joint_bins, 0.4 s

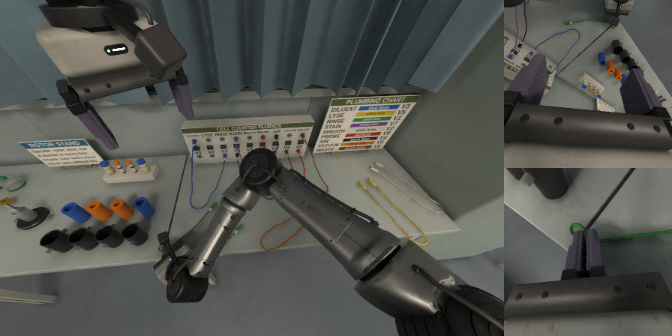R joints 87 8 -121 108 16 -82 -61, 520 42 31, 86 11 -50, 13 -99 0, 3. L joints 137 -1 -106 64 139 -98 62, 471 -76 478, 0 0 -100, 0 100 0, 94. Torso joints 257. Base. Camera 220 -51 605, 51 -44 -74, -65 -76 0

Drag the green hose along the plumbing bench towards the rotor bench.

127 127 128 126 127 128 129 1 128 128 128 128 128 128 128 255 128 128 128 128
